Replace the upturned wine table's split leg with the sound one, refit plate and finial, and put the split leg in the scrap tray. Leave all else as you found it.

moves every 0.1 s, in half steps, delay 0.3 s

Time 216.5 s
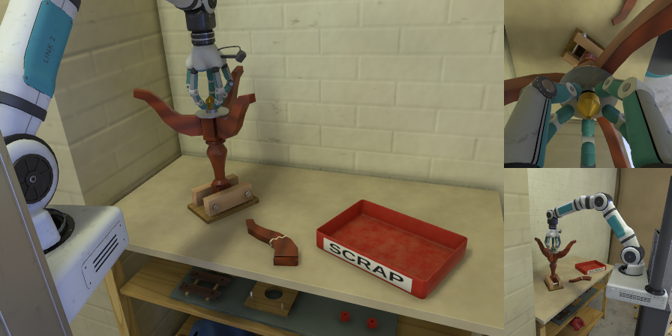C525 R467574522500600500407500462039t500473646i526492646m516522646r484523646l474492646e429485431

hold
hold
R502498496t500502500i498500500m499499500r501499500l501500500
R502498494t500505500i496501500m497496500r503496500l504501500
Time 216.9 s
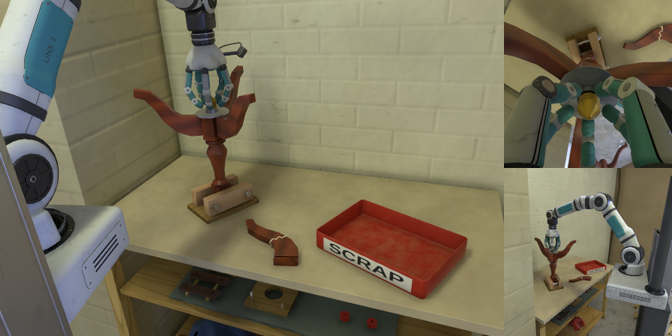C525 R467574522500600500441500419039t500473646i526492646m516522646r484523646l474492646e429485431

Ri496501500
Rt500505500i496502500m497496500r503496500l504501500
Rt500505500i496502500m497496500r503496500l504502500
R500500498500508500500t500505500i495502500m497496500r503496500l504502500
R500500498500546500500t500499500i495501500m497496500r503496500l504502500
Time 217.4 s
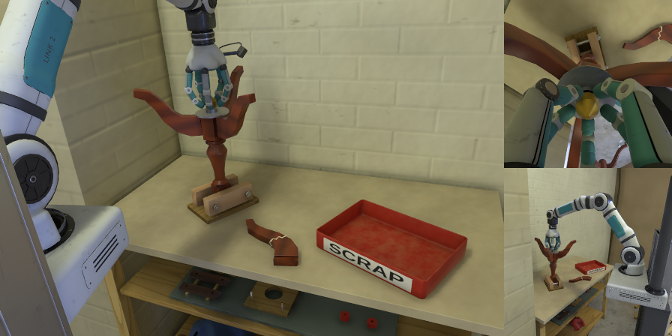C525 R467574522500600500441500419032t500477646i523492647m514519647r486520647l477492646e429485431

R500500496500584500500t500504498i496501498m497496498r503496498l504501498
R500500496500602500500t500510495i488504493m492490493r507490493l511502494
R500500498500606500500t500516492i482507488m488485488r511484488l519504489
R500498498502608500500t500516491i481508488m487484488r512483488l520505488
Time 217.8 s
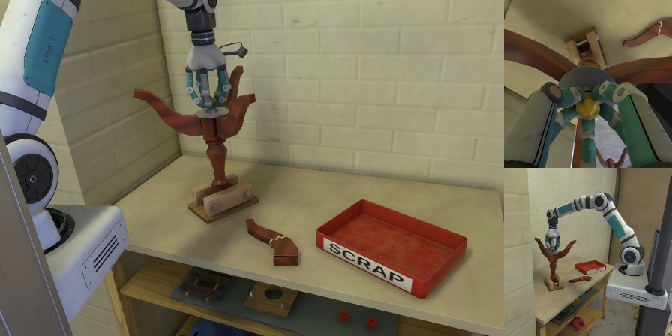C525 R467574522500600500430500428026t500480647i520493647m512516647r488517647l479494647e429485431

R500498498502608500500
R500496498500606500500l520504489
R500496498500606502500i482506489l520503489
R500496498500606502500
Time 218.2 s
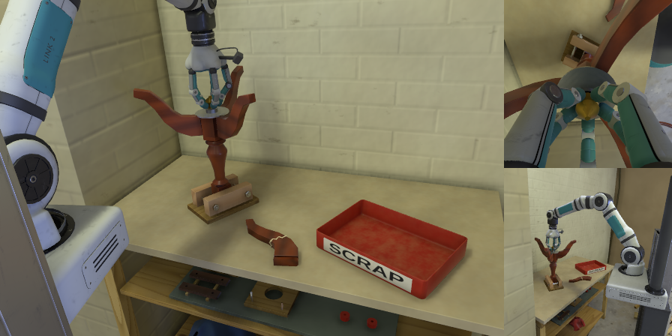C525 R467574522500600501400500497022t500481646i519494646m511515646r489516646l480495646e429484430

R500496498500606500500
R500496498500606500500
R500496498500606500500
R500496498500608500500
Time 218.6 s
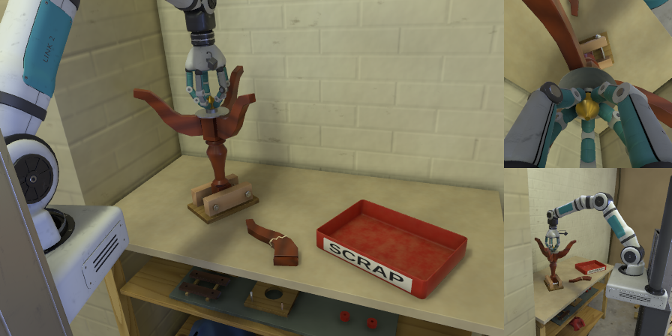C525 R467574522500600501428499569022t500481646i519494646m511515646r489516646l481495646e429484430

R500496496500608500500
R500496496502606500500m487486489l520502489
R502496496502606500500
R500496496500606500500
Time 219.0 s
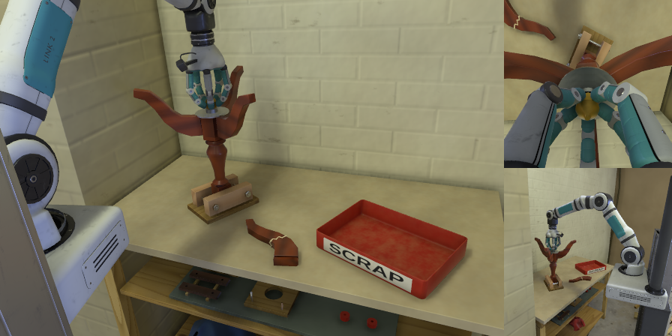C525 R467574522500600500498500600022t500481646i519494646m511515646r489516646l481494646e429484430

R500496496500606502500
R500496496500606502500
R500496496500608500500
R500496496500608500500m486485488l520501489
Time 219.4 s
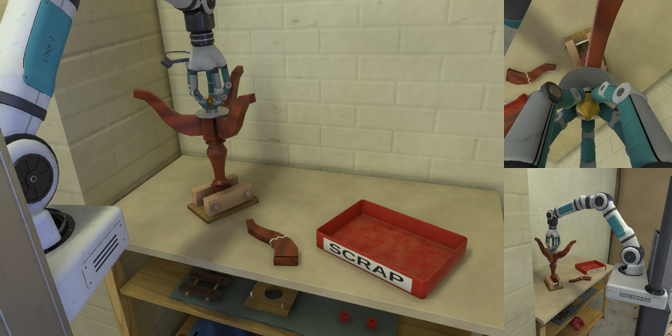C525 R467574522501600500569499572022t500481646i519494646m511515646r488516646l481494646e429484430

R500496496500606500500
R500496496500606500500
R500496496500606500500
R500496496500606500500
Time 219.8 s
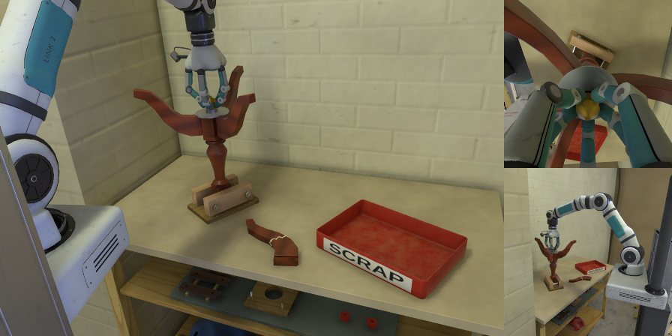C525 R467574522500600500600500501022t500481646i519494646m511515646r488516646l481494646e429484431

R500496496500606500500
R500496496500608500500
R498496496502608500500
R498496496502606500500
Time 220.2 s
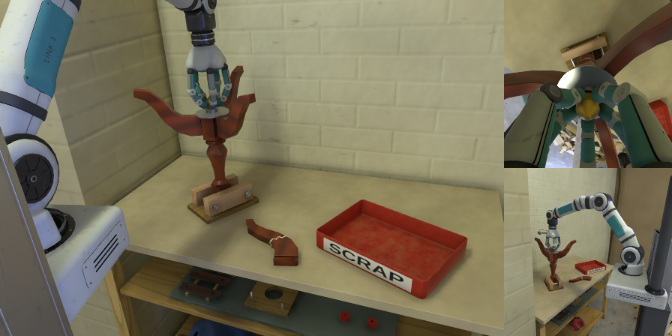C525 R467574522500600500572500430022t500481646i519494646m511515646r488516646l481494646e429485431

R498496496500578500500
R498496498500536502500
hold
R500494498500500500500
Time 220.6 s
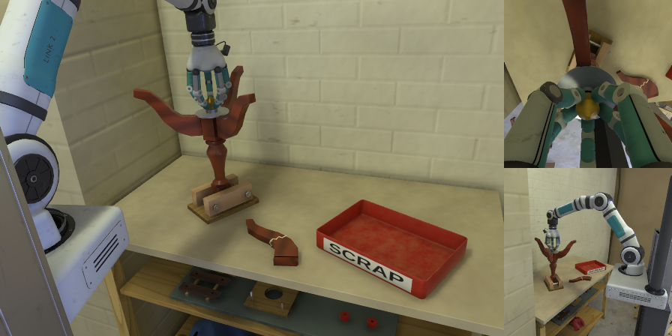C525 R467574522500600500501500400022t500481646i519494646m511515646r488516646l481494646e429484430

hold
hold
Ri481505489
Rt500511495i487503493m490490493r509489493l515501493
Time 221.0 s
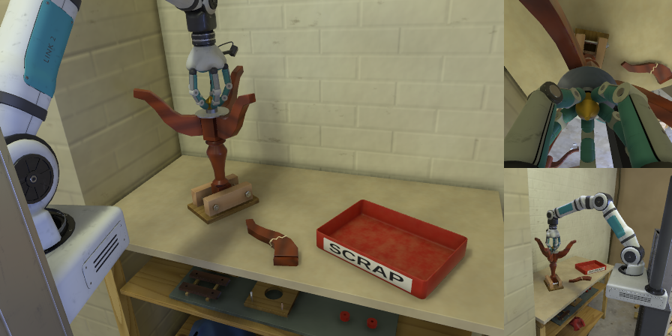C525 R467574522500600500485500401022t500481646i519494646m511515646r488516646l481494646e429484430

Rt500503498i496501498m497497498r503497498l504500498
R498494498t500499500i501500500m501500500r500501500l499500500
hold
Rm500500499r500500499
R500496498500498500500t500499499i500500499m500501499r499500499l499499499
R500498496500488500500t500497499i502499499m501503499r498502499l497499499
R500498496500452500500t500494499i504498499m502505499r497504500l495498500
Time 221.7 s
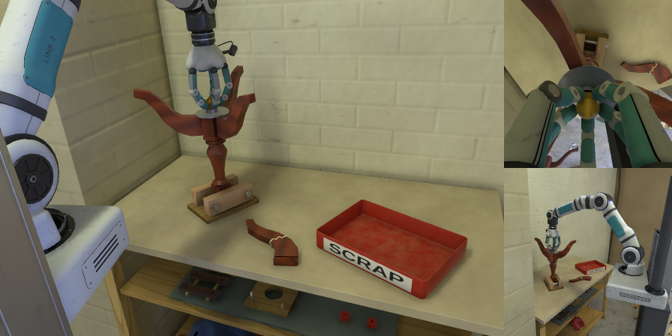C525 R467574522500600500485500401026t500479647i521494647m513516647r487517647l479493646e429484430

R500498498500414500500t500496500i505498500m503504500l496499501
R500498498500396500500i503499501l498499501
R502500498500394500500i501500501m501501501
R502498498500394500500t500500501
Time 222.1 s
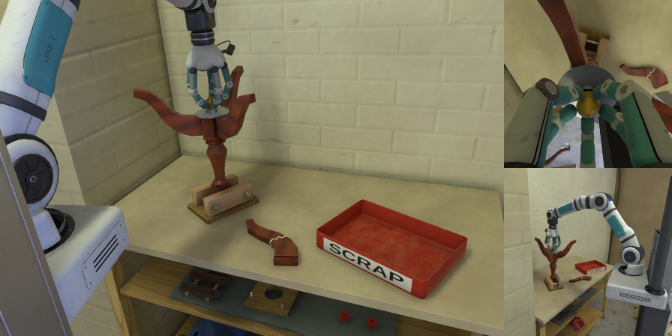C525 R467574521500600500501500400031t500476646i523493646m514519646r486519646l477493645e429484430

R500498498500394500500
R500498498500394500500
R500498496500394500500
R502498496500394500500
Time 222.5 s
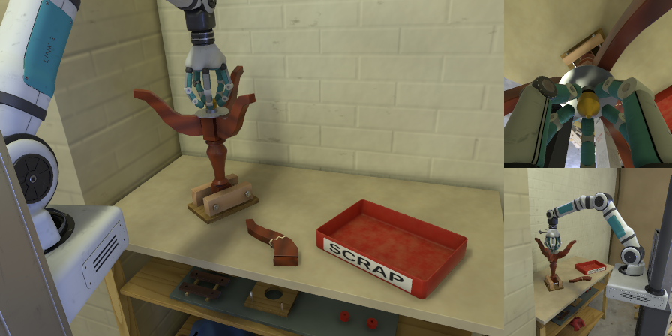C525 R467574522500600500570500429037t500474646i526492647m516522646r484521646l475492646e429485431

R502498498500394500500
R500498498500394500500
R500498498500394500500
R500498498500394500500
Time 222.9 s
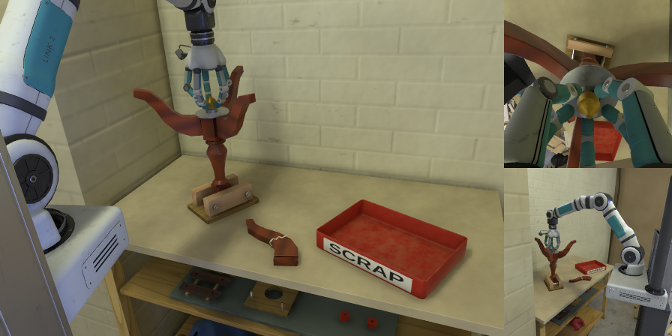C525 R467574521500600500600500500037t500474647i526492647m516522647r484521646l475492646e429484430

R500498498500394500500
R500498498500394500500
R500498498500394500500
R502498498500394500500
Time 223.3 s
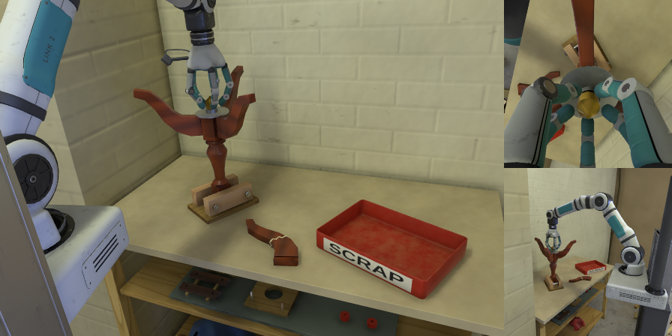C525 R467574522500600500571500571037t500474647i526492647m516522647r484521646l475492646e429484430

R502498498500394500500
R500498498500394500500
R500498496500394500500
R500498496500394500500
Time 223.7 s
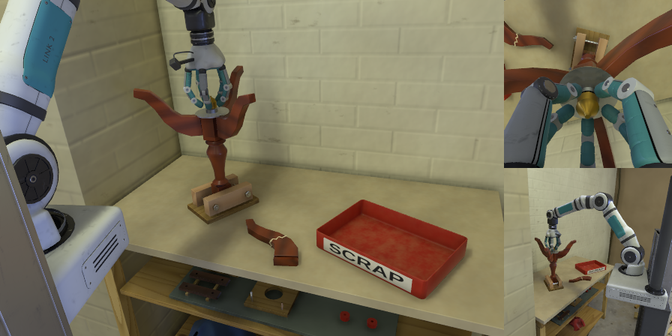C525 R467574522500600500500500600037t500474647i526492647m516522647r484521646l475492646e429484430

R500498498500394500500
R500500498500394500500
R500500498502394500500
R502498498502394500500
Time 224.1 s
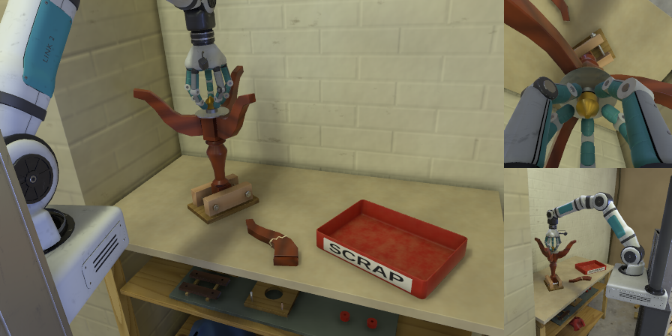C525 R467574521500600500429500570037t500474647i526492647m516522647r484521646l475492646e429484430

R502496498500394500500
R500498498500394498500
R500500498500394500500
R500498498500396500500
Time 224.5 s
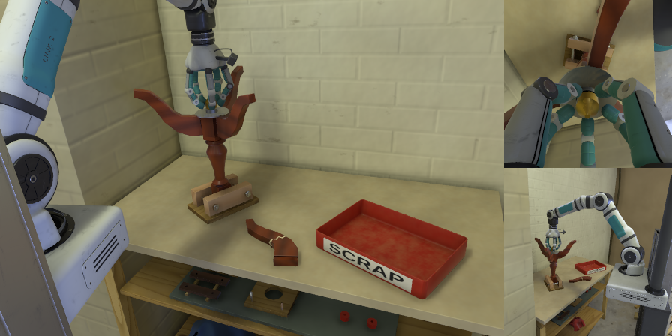C525 R467574522500600501400500500037t500474647i526492647m516522647r484521646l475492646e429484430

R502498498500426500500
R500498498500468500500
R500498496
R500498496502500500500
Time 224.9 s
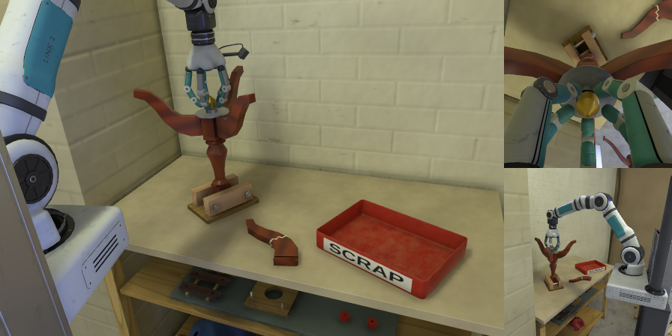C525 R467574522500600500429500429037t500474647i526492647m516522647r484521646l475492646e429485431

hold
hold
R500500500t500501500i499500500
R500502500t500505500i496501500m498497500r502498500l503501500
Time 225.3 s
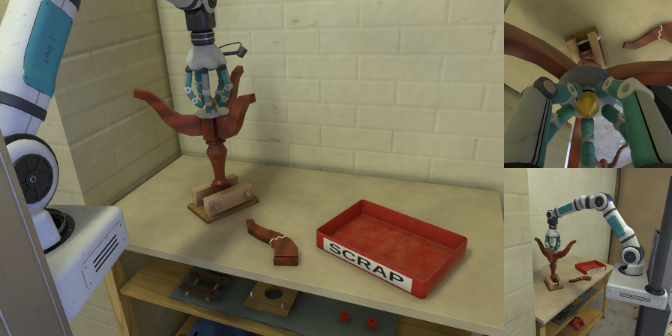C525 R467574521500600500440500420037t500474647i526492647m516522647r484521646l475492646e429484430

Rt500506500i495501500m497496500r503497500l504502500
R502498498500502500500t500506500i495501500m497496500l504502500
Ri495502500m497496500r503497500l504502500
R500498498500508500500t500500499i495502500m497496500r503497500l505501500
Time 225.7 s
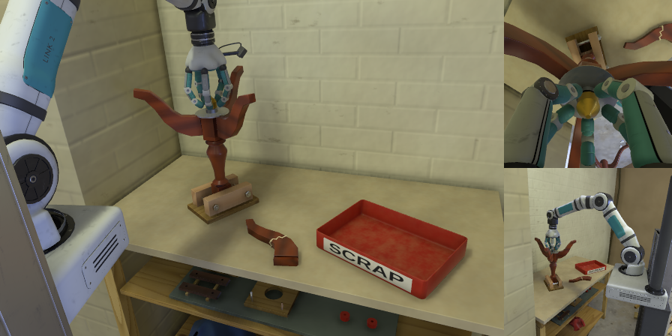C525 R467574522500600501440500420035t500475647i525492647m515521647r484521646l475492646e429484430

R500498498500544500500i495502500m500499500r503496500l505501500
R500500498500584500500i499500499m500500499r499500500l505501500
R500500498500602500500t500507498i492503496m495493496r504494497l506502497
R500500498500606500500t500512495i484506491m490486492r508487492l514504492
